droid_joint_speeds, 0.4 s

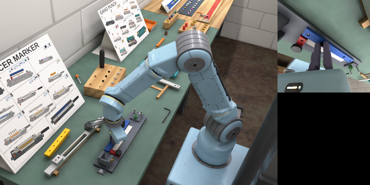R joints -52 28 -29 121 11 43 124, 424 207 899, 0 0 -100, 80 -59 0, 8. Torso joints 474. Base. Camera 85 862 1717, 28 -73 -62, -90 -42 9

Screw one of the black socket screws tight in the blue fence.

[-0.35, 0.11, -0.48, 0.02, 0.36, 0.13, 1.23, 0.99, 0.000, 0.000, 0.000, 0.000]
